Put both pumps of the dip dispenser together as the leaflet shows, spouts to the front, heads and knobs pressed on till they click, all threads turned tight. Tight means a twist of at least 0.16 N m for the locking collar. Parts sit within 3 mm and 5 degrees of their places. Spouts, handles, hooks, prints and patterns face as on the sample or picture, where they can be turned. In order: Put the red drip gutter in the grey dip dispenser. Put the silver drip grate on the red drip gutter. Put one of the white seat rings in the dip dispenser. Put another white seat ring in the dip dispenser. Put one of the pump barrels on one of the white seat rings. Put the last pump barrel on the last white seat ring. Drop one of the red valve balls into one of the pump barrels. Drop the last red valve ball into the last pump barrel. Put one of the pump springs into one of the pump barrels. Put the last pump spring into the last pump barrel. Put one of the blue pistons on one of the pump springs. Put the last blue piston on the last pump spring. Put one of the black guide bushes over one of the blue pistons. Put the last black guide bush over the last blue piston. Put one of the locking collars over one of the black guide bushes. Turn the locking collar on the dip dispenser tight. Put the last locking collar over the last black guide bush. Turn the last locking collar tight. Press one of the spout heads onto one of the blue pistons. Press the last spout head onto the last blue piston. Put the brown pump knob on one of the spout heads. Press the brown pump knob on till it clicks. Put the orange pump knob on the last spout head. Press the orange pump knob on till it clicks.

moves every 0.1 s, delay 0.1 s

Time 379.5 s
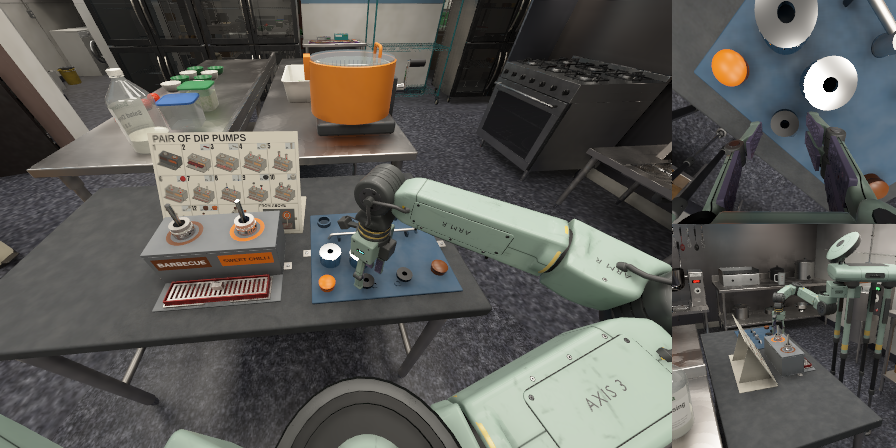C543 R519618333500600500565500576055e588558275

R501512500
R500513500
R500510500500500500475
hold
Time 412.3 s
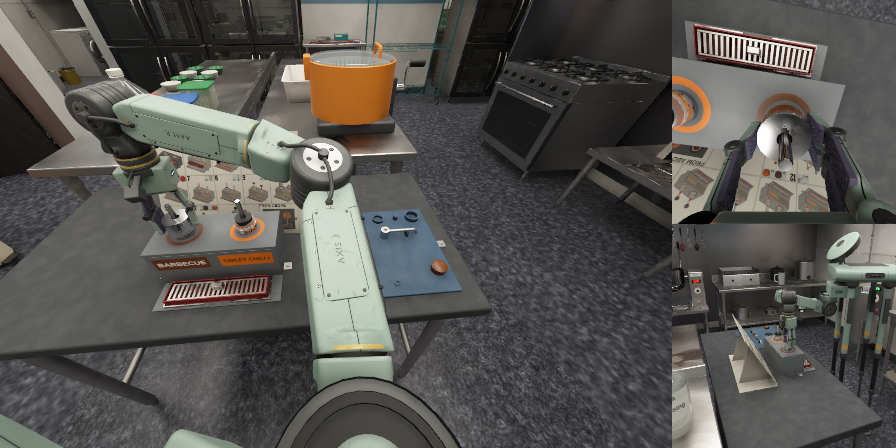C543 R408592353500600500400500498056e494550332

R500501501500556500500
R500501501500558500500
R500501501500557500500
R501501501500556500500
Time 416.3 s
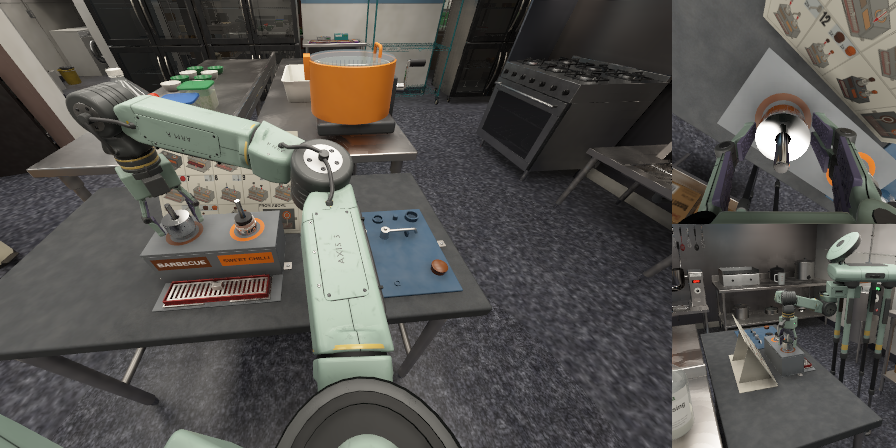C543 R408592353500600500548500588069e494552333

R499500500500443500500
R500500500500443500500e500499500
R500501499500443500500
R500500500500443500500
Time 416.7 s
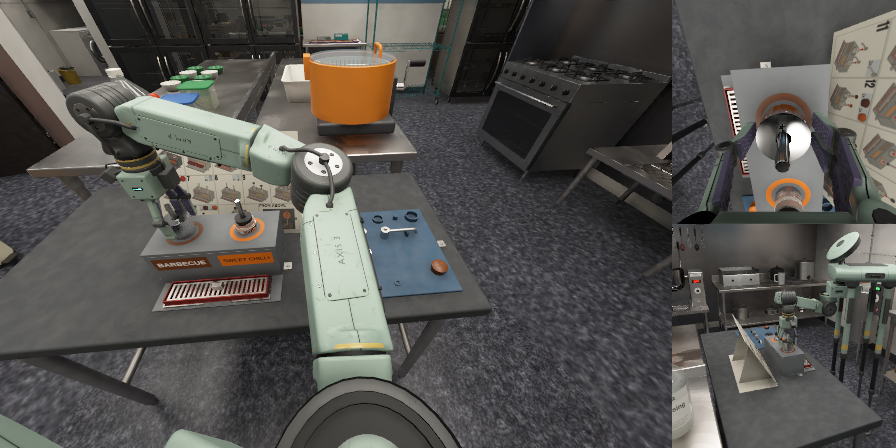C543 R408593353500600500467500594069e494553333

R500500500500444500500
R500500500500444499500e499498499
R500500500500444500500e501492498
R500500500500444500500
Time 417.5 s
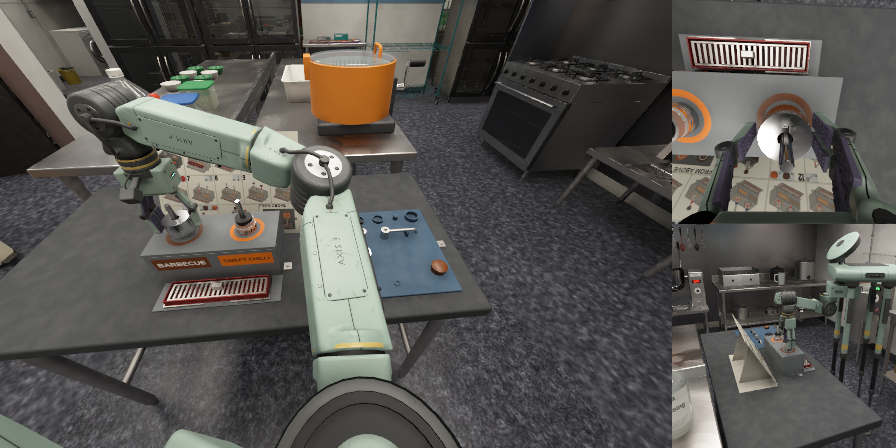C543 R408593353500600499405500468069e494553333

R500500500501447500500
R500500500500451500500
R500500500500464500500
R500500500500477500479
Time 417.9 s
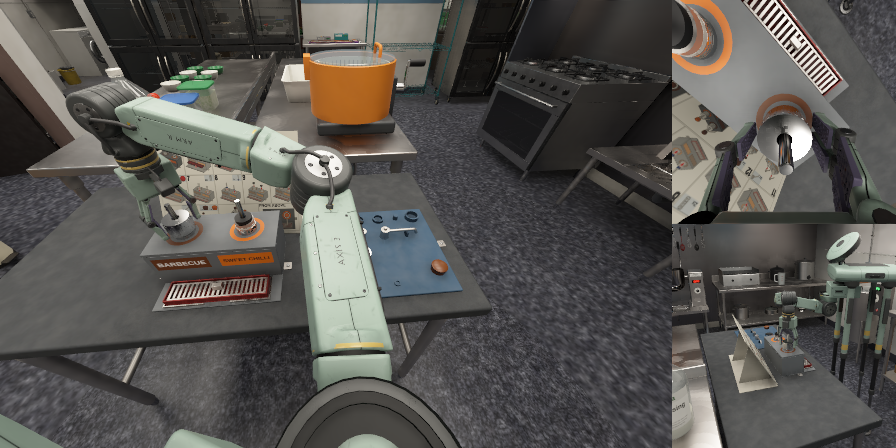C543 R408592353500600500446500416069e494554334

R500500500500489500500
hold
hold
hold
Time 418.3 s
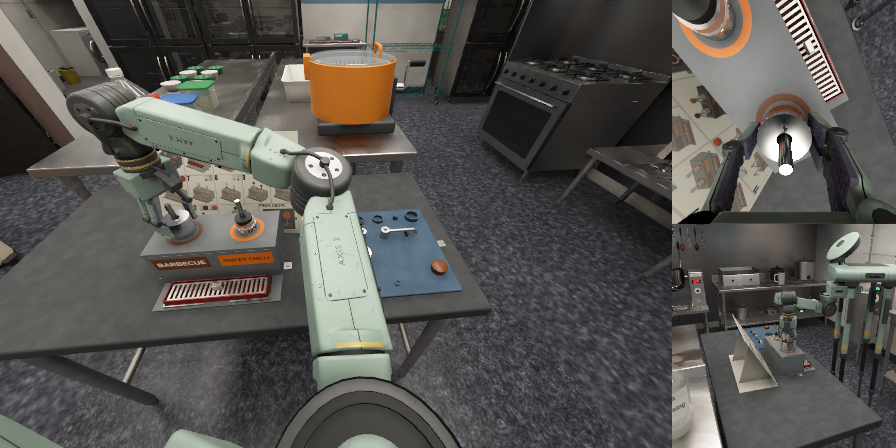C543 R408592353500600500454500411057e494555334

hold
hold
hold
hold
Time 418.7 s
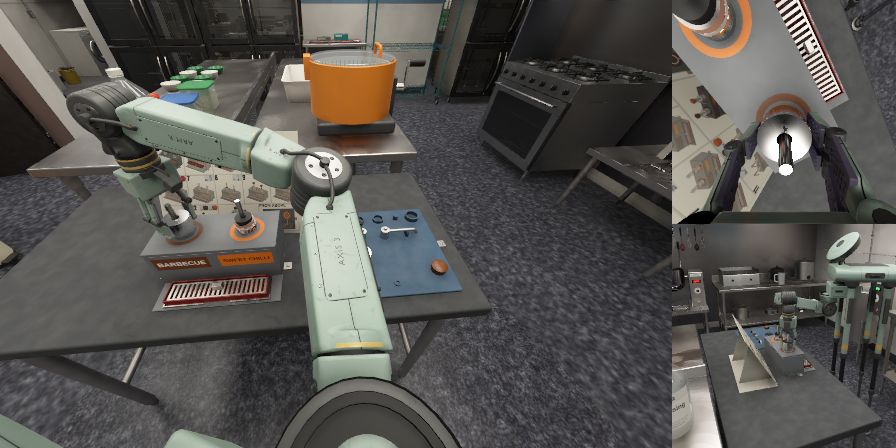C543 R408592353500600500454500411056e494555334

hold
R500500500500508500500
R500500500500519500500
R500500500500534500500
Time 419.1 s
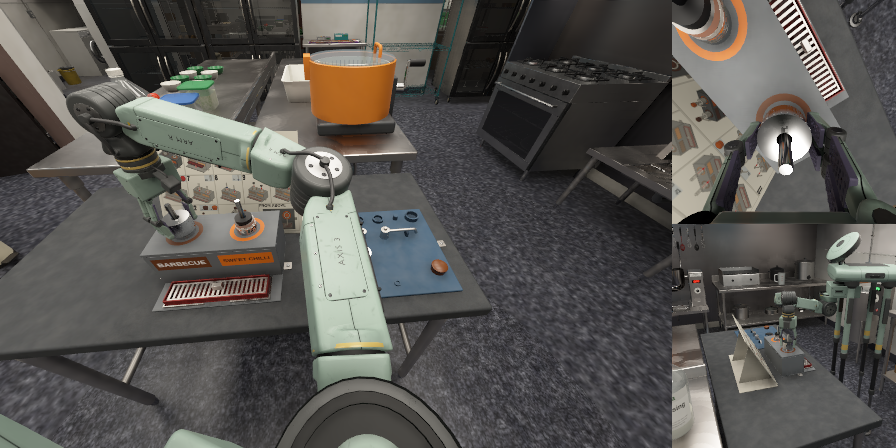C543 R408592353500600500443500418056e494554334

R500500500500547500500
R500500500500555500500
R500500501500557500500
R500500501500556500500
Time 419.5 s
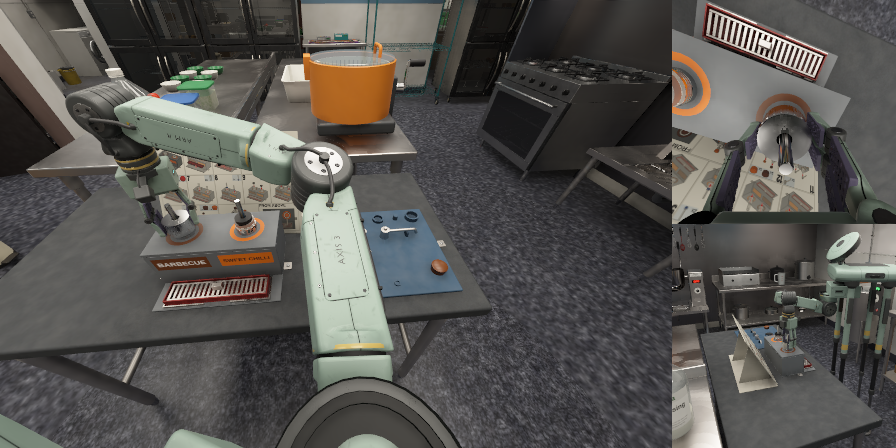C543 R408593353500600500401500487056e494552333

R500500501500558500500
R500500501500558500500e502488496
R500500501500556500500
R501500501500557500500
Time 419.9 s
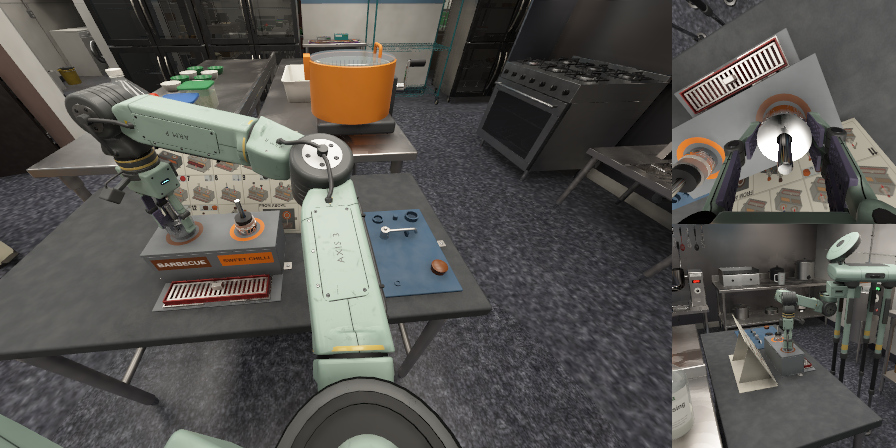C543 R408593353500600500418500557056e494547331

R501500501500556500500
R501500501500556500500
R501500501500556500500
R501500501500557500500
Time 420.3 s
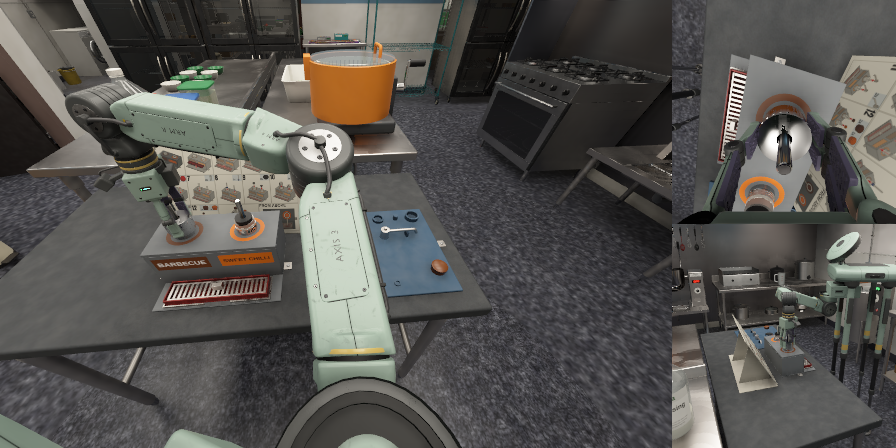C543 R408593353500600500485500599056e495543330

R501500501500557500500e501500500
R501500501500558500500
R501500501500557500500e501498499
R501500500500557500500e501502501
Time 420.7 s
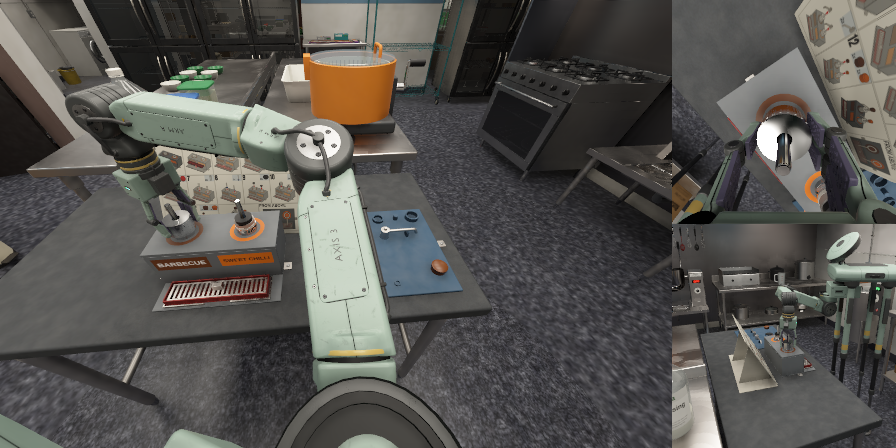C543 R408593353500600500563500578056e495542329

R501500500500557500500
R501500500500558500500e502498499
R501500500500557500500e502503501
R501500500500557500500
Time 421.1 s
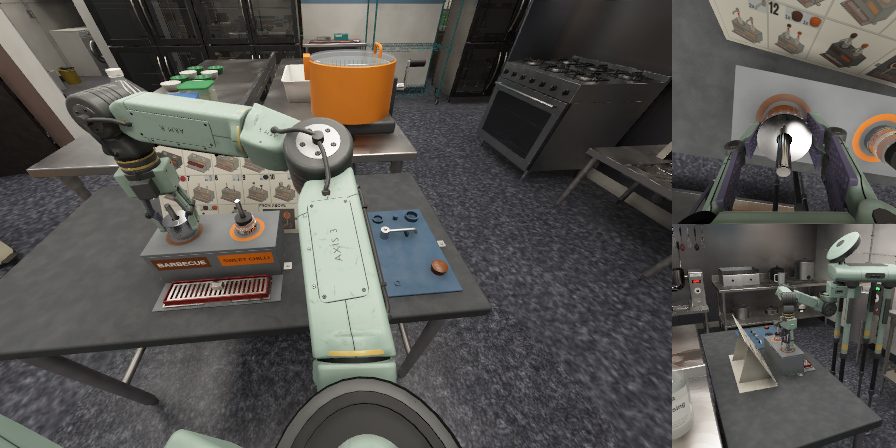C543 R408593353500600500600500507056e495543330

R501500500500557500500e500502501
R501500500500557500500e502503501
R501500500500557500500
R501500500500554500500
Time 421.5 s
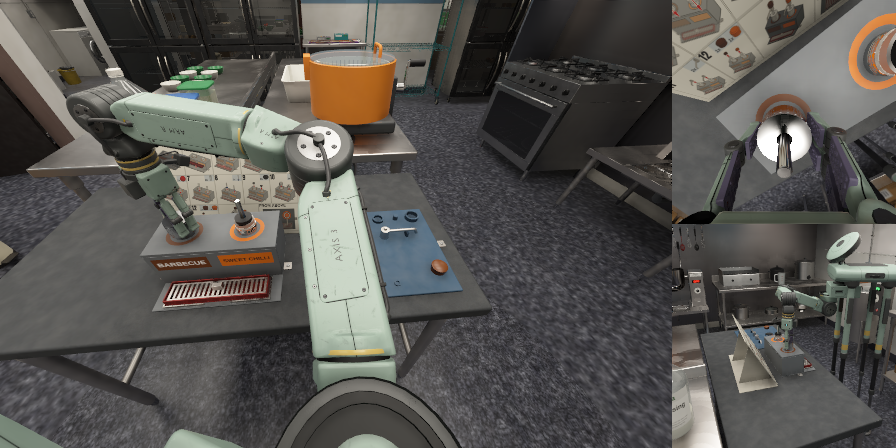C543 R408593353500600500565500424056e495542330

R501500500500549500500
R501500500500536500500
R500500500500523500513
R500500500500512500500
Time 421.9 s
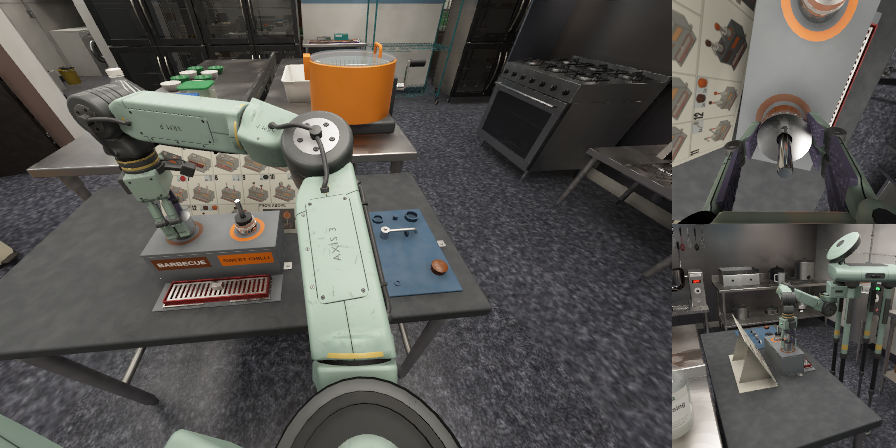C543 R408593353500600500524500403056e495539328

hold
hold
hold
hold
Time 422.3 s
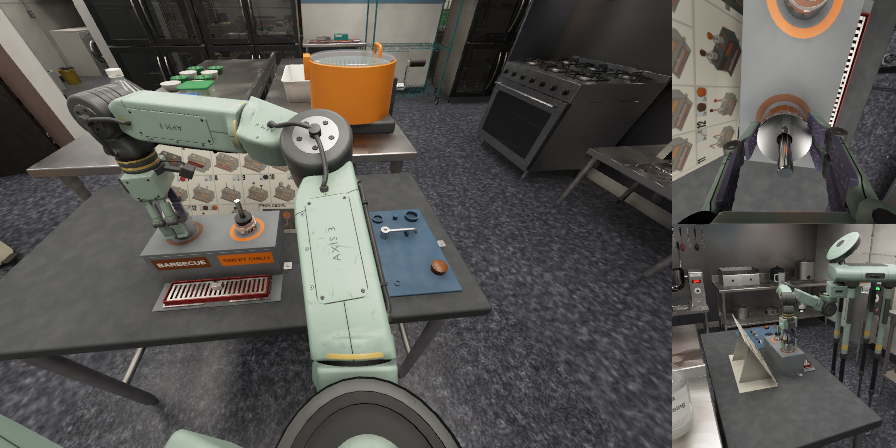C543 R408593353500600500522500403064e495539328

hold
hold
R500500500500498500500
R500500500500492500500
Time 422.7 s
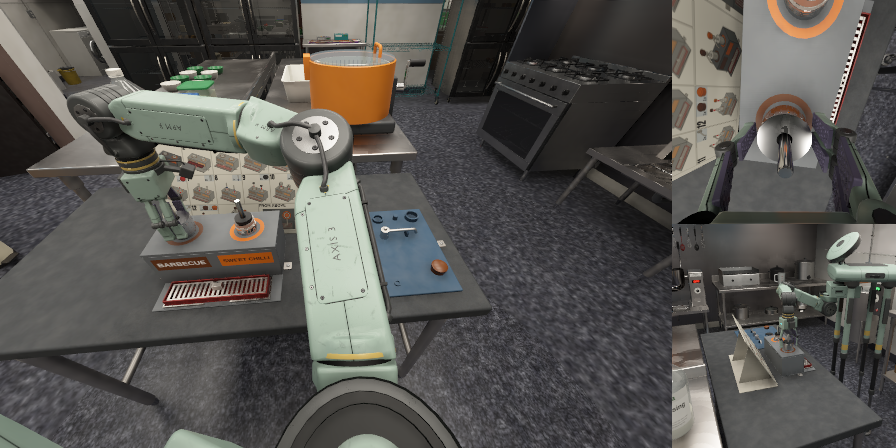C543 R408593353500600500525500403069e495539328

R500500500500482500500
R500500500500467500500
R500500500500454500500
R500501500500447500500
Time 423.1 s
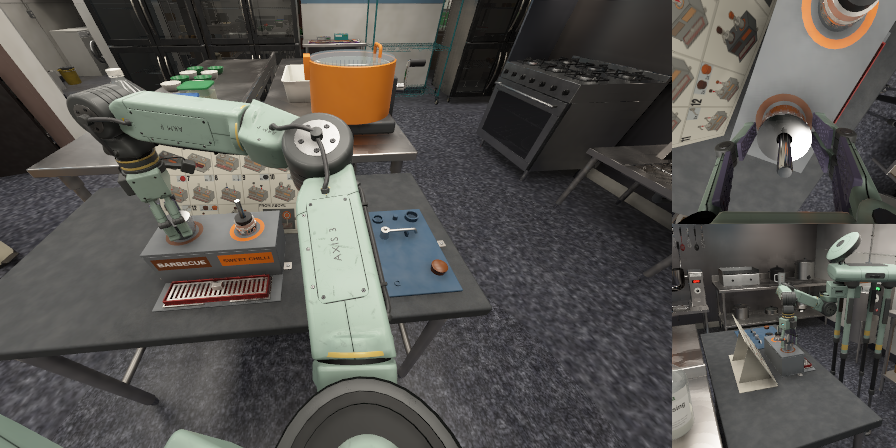C543 R408593353500600500563500422069e495541329

R500500499500445500500
R500500500500445500500
R500500500500444500500
R500501500500444500500
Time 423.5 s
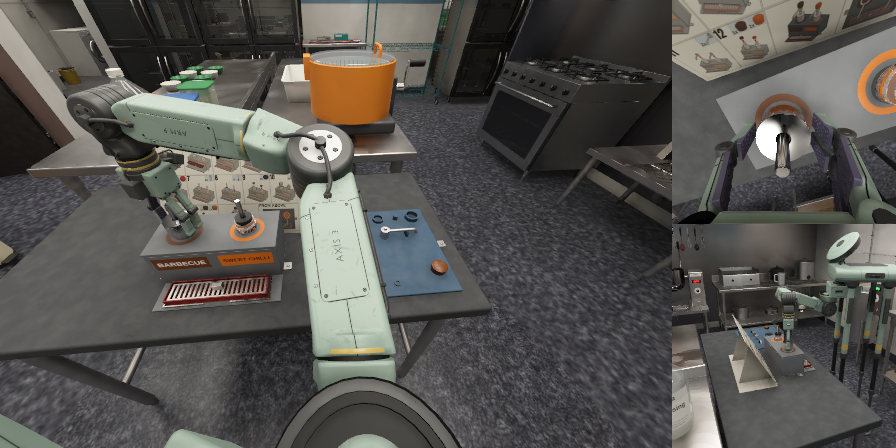C543 R408593353500600500600500491069e495546331

R500500500500444500500
R500500500500444500500
R500500500500444500500
R500500500500443500500
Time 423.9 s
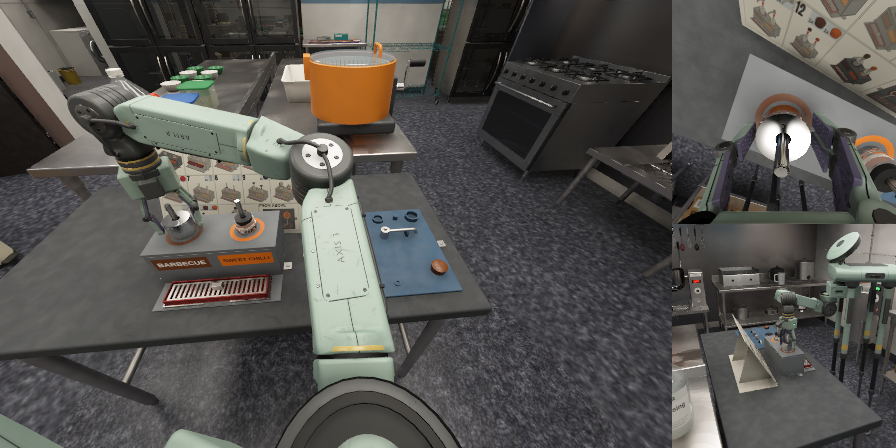C543 R408593353500600500574500567069e494549332

R500500500500446500500
R500500500500447500500e498511503
R500500499500451500500
R500501500500465500500
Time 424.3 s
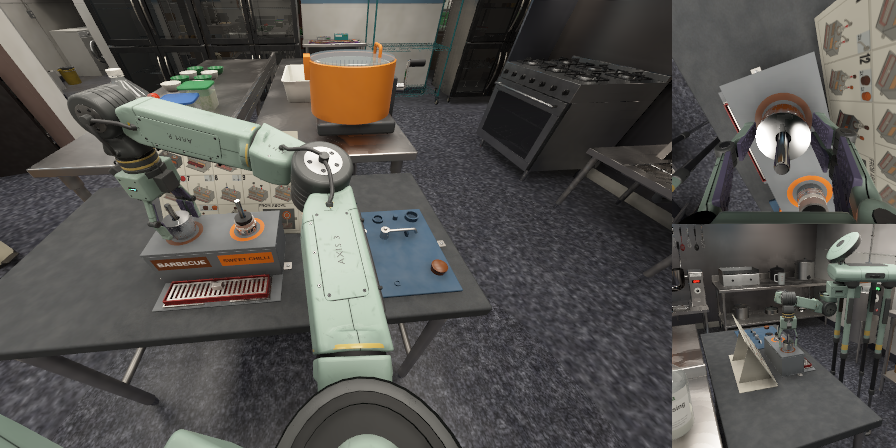C543 R408593353500600500502500600069e494553333

R500500500500477500479
R500500500500489500500
hold
hold
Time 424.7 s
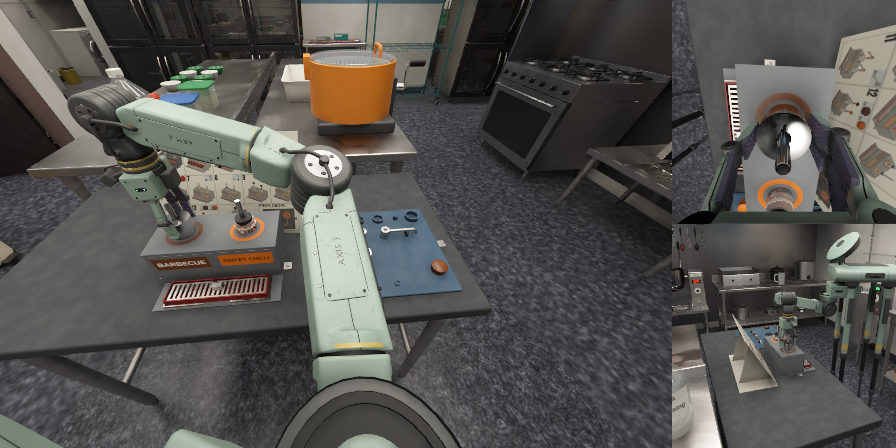C543 R408593353500600500487500599057e494554333

hold
hold
hold
hold
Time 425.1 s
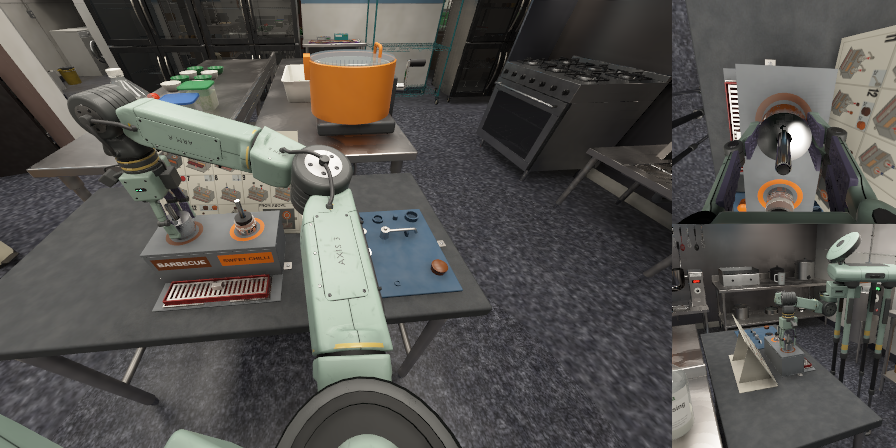C543 R408593353500600500488500599056e494554333

R500500500500502500500
R500500500500508500500
R500500500500518500500
R500500500500533500500
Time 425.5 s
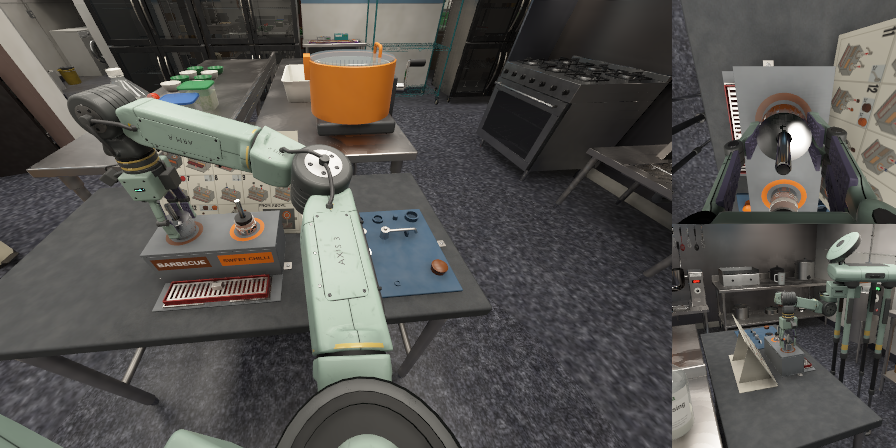C543 R408593353500600500506500600056e494553333

R500500500500546500500
R500500501500553500500
R500500501500555500500
R500500501500556500500
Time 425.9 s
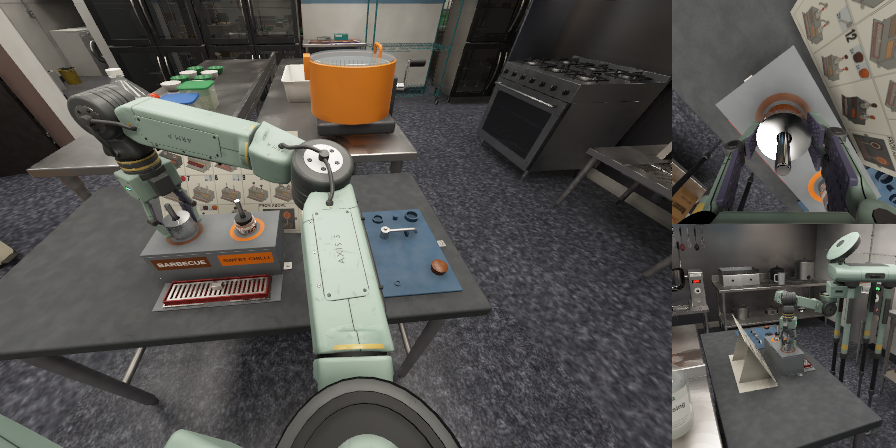C543 R408593353500600500566500575056e494550333

R500500501500556500500
R500500501500557500500
R500500501500556500500
R501500501500556500500
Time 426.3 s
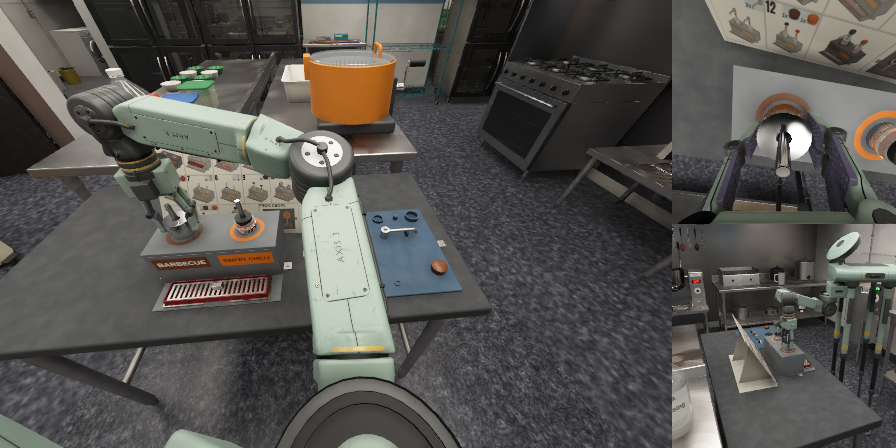C543 R408593353500600500600500494056e495546331

R501500501500555500500e501494498
R501500501500557500500
R501500501500557500500
R501500500500555500500
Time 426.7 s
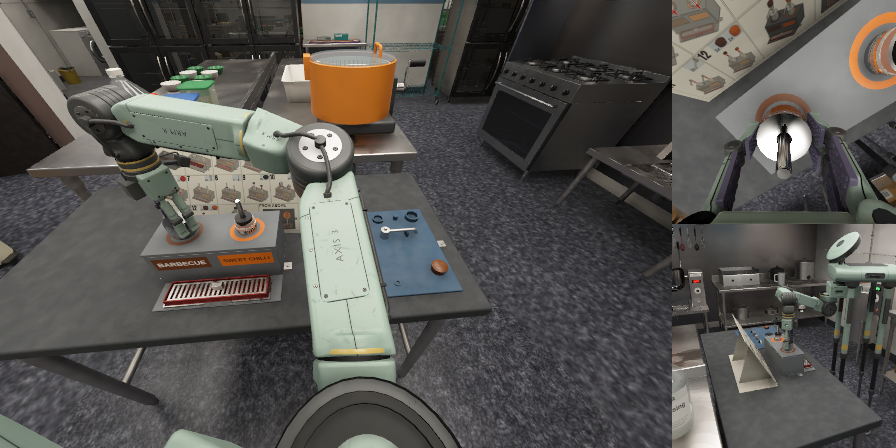C543 R408593353500600500566500425057e495543330

R501500501500551499500
R500500500500538500500
R501500500500525500500
R501500500500513500500
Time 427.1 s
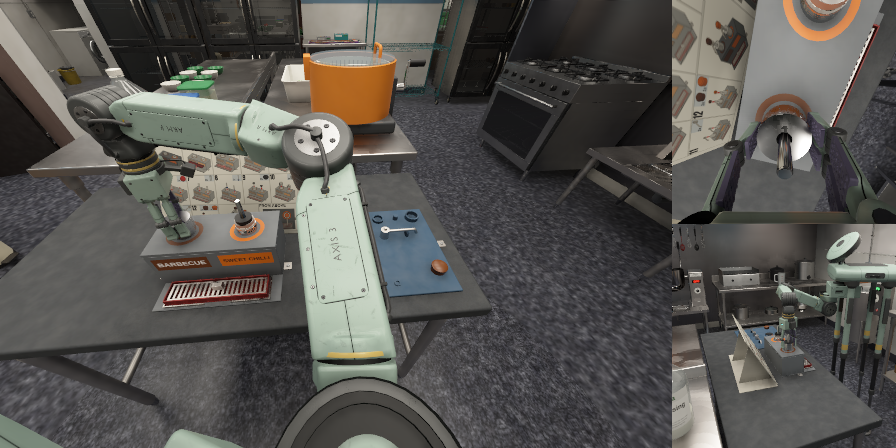C543 R408594353500600500525500403057e495540328

hold
R499500500500502500500
hold
R499500500500501500513
hold
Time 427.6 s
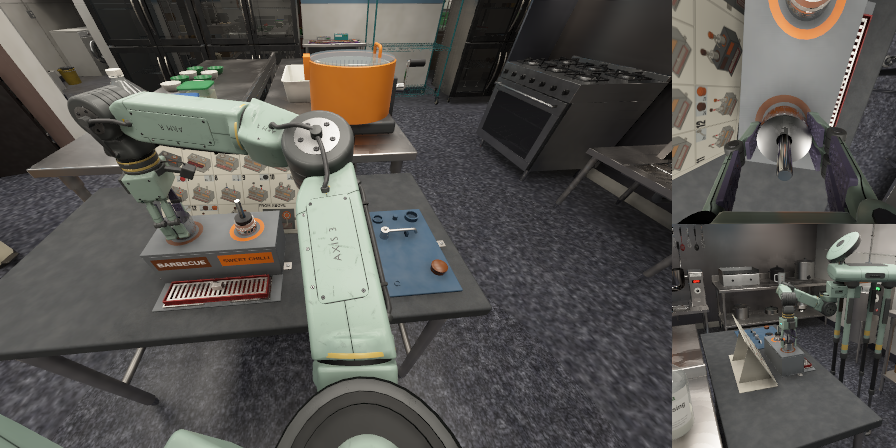C543 R408594353500600500524500403056e495540328

hold
hold
hold
hold
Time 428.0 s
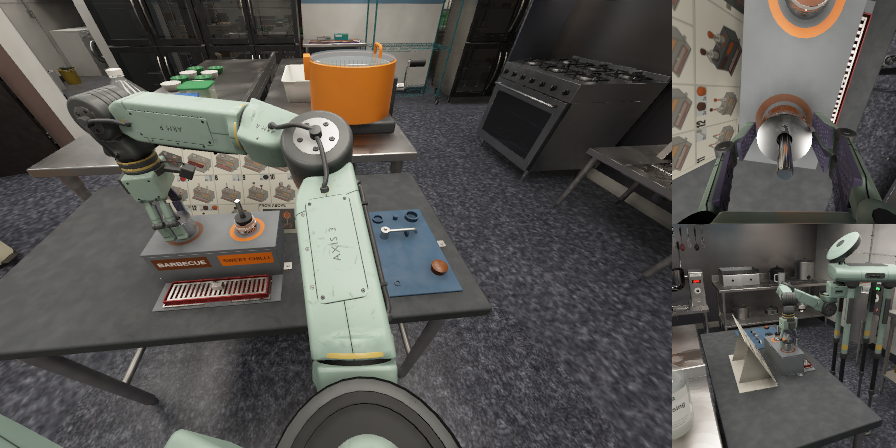C543 R408594353500600500523500403069e495540328

R500498500
R500491500
R501480500
R504465499500498500500
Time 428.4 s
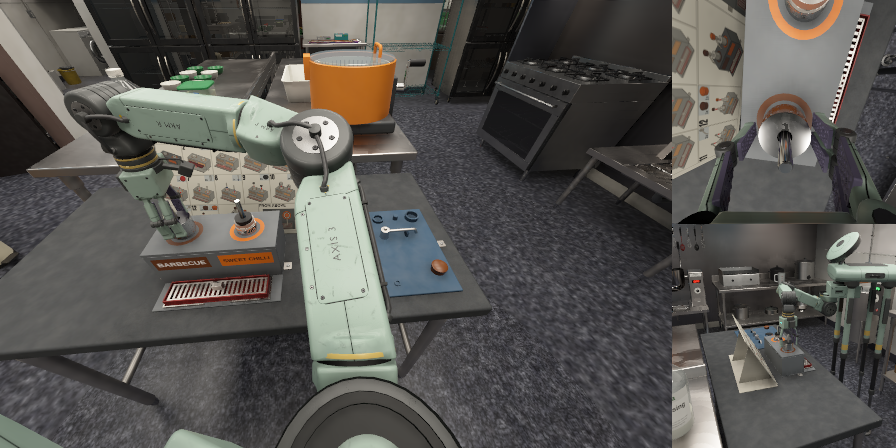C543 R408590353500600500523500403069e494538327

R510453499500494500503e503485493
R525453500500485500500e516494499
R542459501500476500500e532497501
R556473501500468500500e547499501
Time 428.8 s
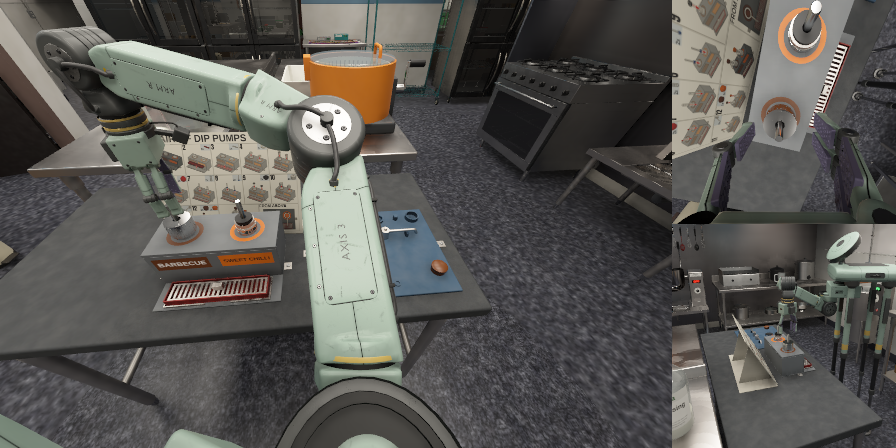C543 R421569353499600500547501412072e501534326

R561485500500464499500e554502499
R565496500499462499500e557509499
R565503501499462499500e558511495
R567509501500461499500e560515492
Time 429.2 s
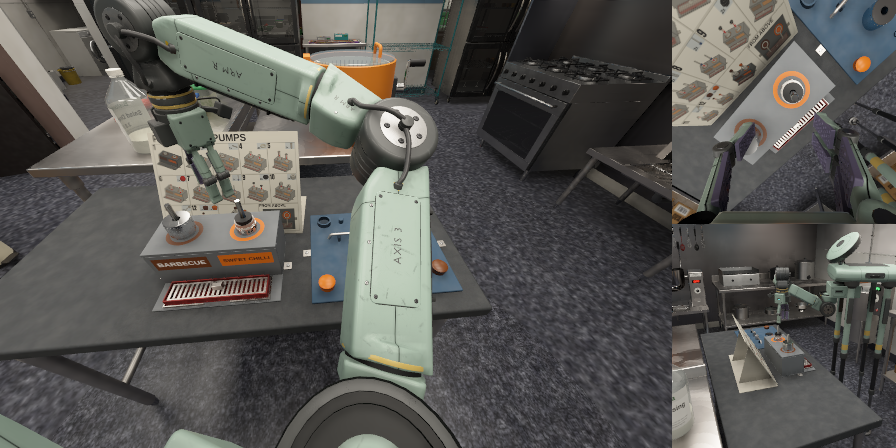C543 R444567352500600500583501444072e525536325

R564513500500462499500
R564517500499462499500e556524488
R564520500499462499500e555513478
R561523500500463499500e553508471
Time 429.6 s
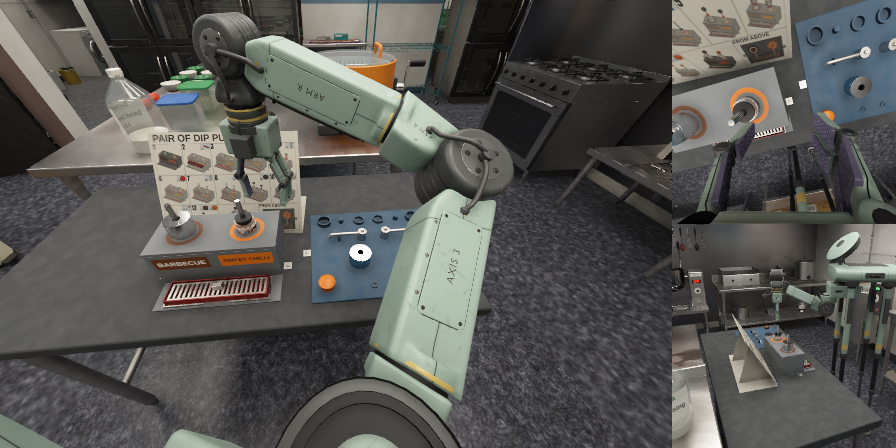C543 R474575352500600501600500502072e549544318

R560525499500465499500e549512470
R558529500499466499500e545511467
R556531500499467499500e541512466
R554535500500467499500e538513465
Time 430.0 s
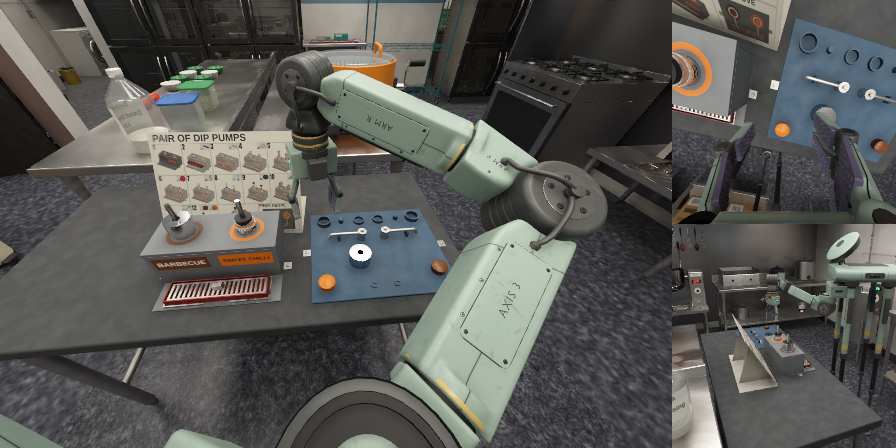C543 R498587352500600500587500549072e568549304

R550538500500469500500e533512465
R545544500500473500500e528513468
R536544500500479499500e522521477
R523540500500486499500e514523488
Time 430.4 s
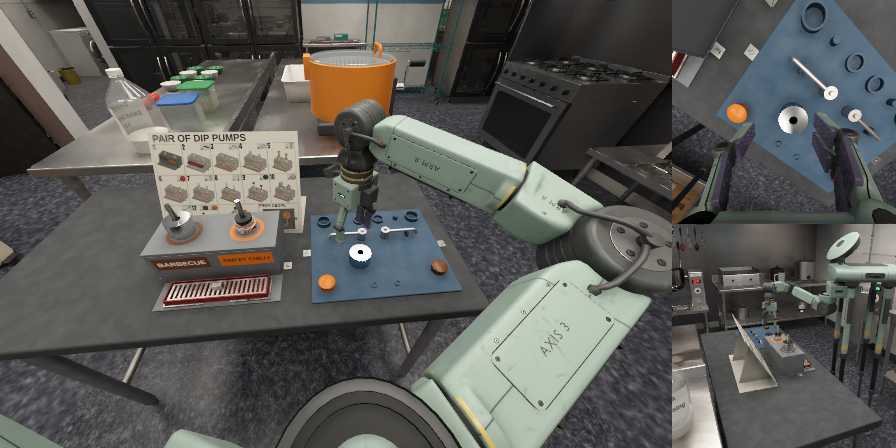C543 R516605352500600500564500577072e580556291

R511532500500493500500e508518494
R504522500500497500500
R501513500
R500506500
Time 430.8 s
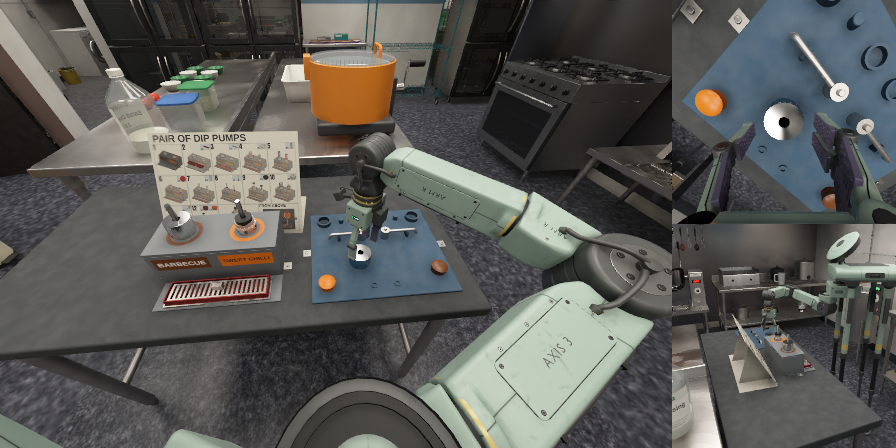C543 R517614352500600500561500579072e583562290

hold
hold
R499505500
R499512500
R499518500
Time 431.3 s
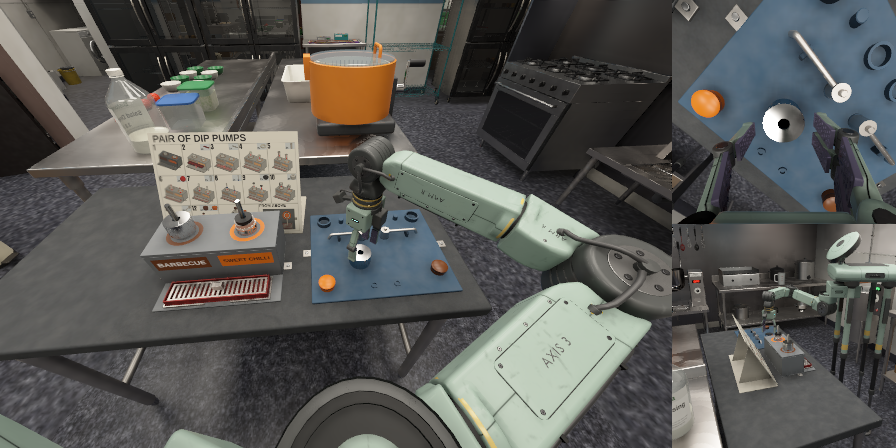C543 R517616352500600500561500579072e583563290

R500520500
R501516499
R501510500500500500476
R500504500
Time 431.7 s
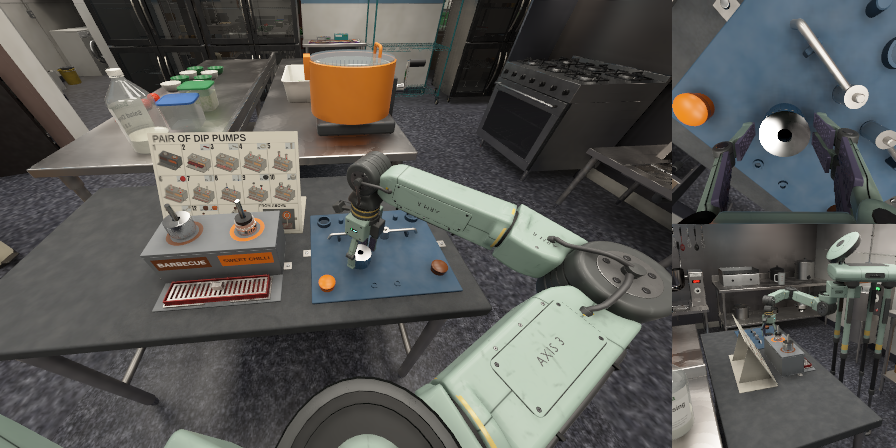C543 R517623351500600500561500579072e583566290

hold
hold
hold
hold
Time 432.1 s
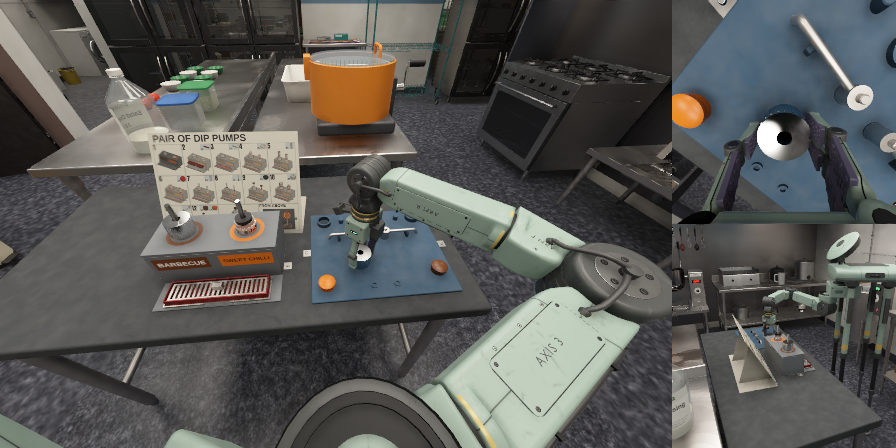C543 R517623351500600500561500579057e583566290

hold
hold
R500498500
R499492500500499500500
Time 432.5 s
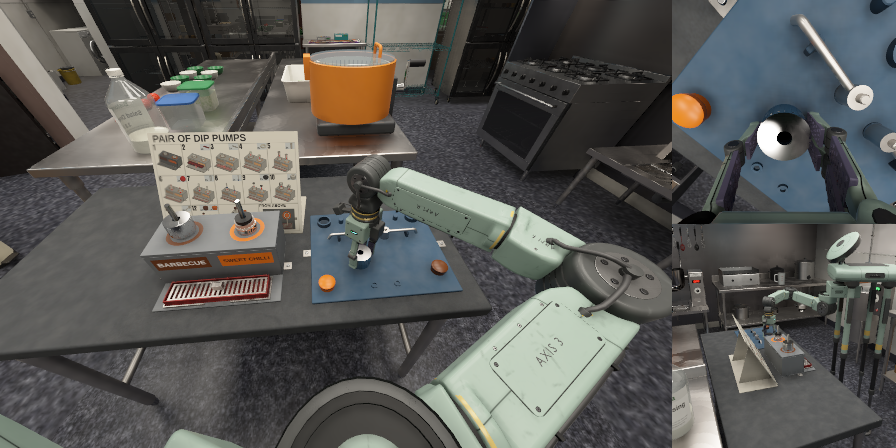C543 R517623351500600500561500579056e583566290

R496482500500496500500
R487470501500484500500
R478461501500471500500
R470457502500461500500
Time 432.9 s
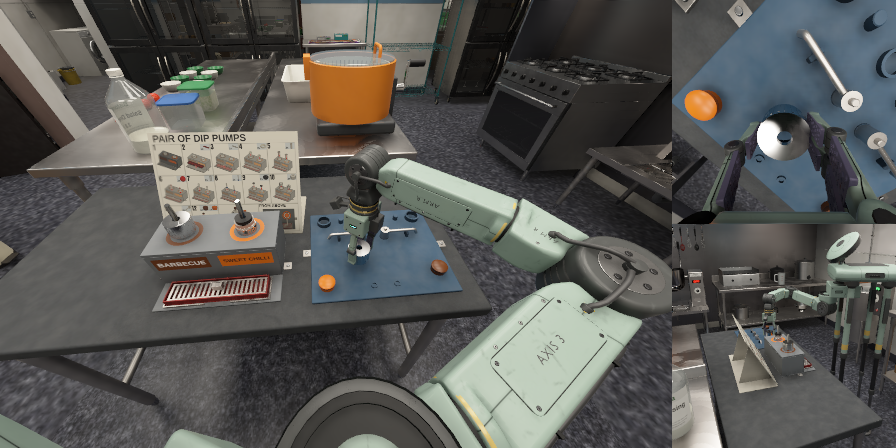C543 R513614352500600500547500588056e580561294

R465459502500455500500e477475523
R462461502500451500500e474475524
R462464502500451500500e473485526
R461466502500450500500e471492528
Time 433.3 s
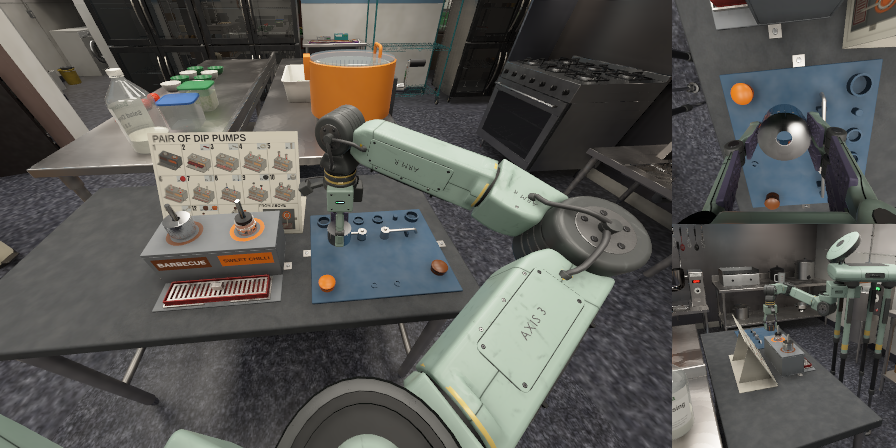C543 R497595353500600500474500597056e570553304

R462469502500451500500e470481522
R462471502500451500500e470480519
R462471502500451500500e469489521
R461473502500450500500
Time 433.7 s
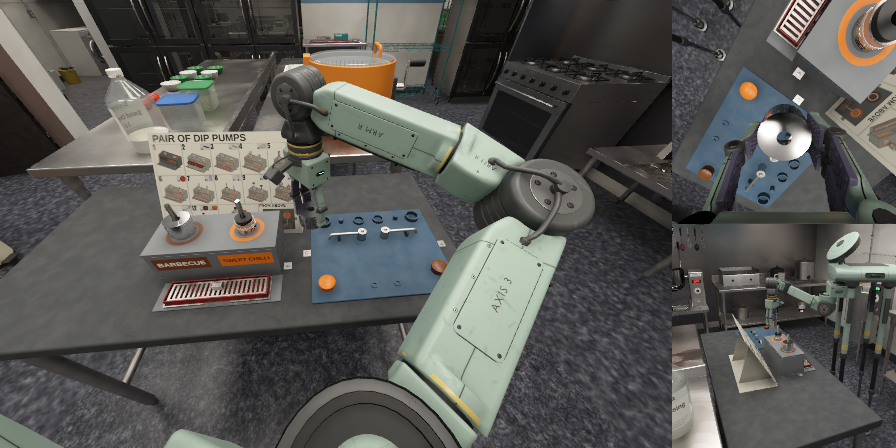C543 R483584354500600500422501563056e557547314

R462475502500450500500e465495521
R462476501500450500500e466486514
R462476501501450501500e465487513
R463479502501451501500e463495515
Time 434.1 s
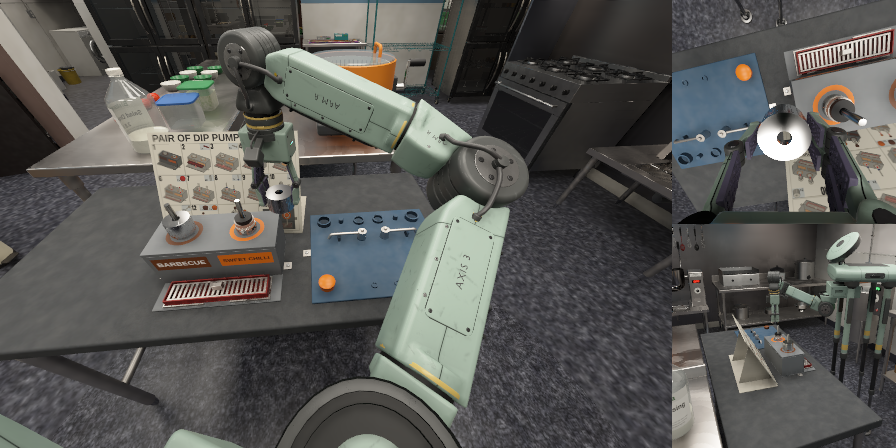C543 R465572354500600500401500487056e542542321

R462482502500451500500
R464487502500453500500
R467492501501457500500
R476502501501468500500
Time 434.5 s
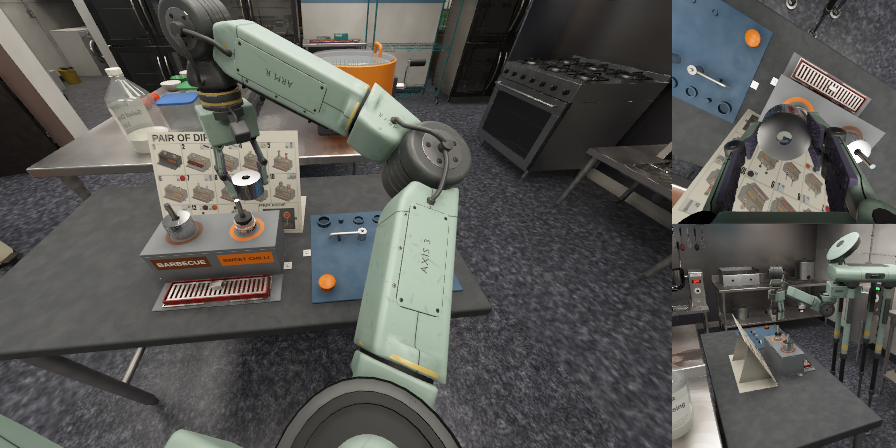C543 R451566355500600499426500432056e526543328

R486510501500482500500
R494512501500492501500
R498510500500497501500
R501506500
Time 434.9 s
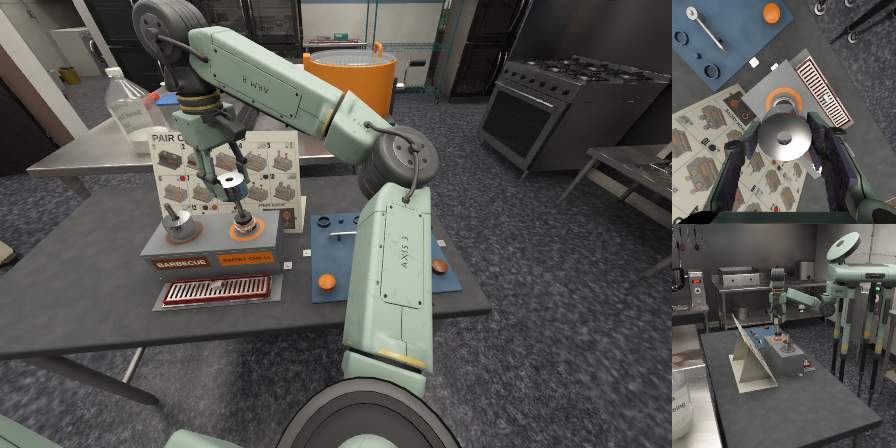C543 R445570356500600500445500416056e523546329

hold
R500500500
hold
R500500500
R500506500e503495498
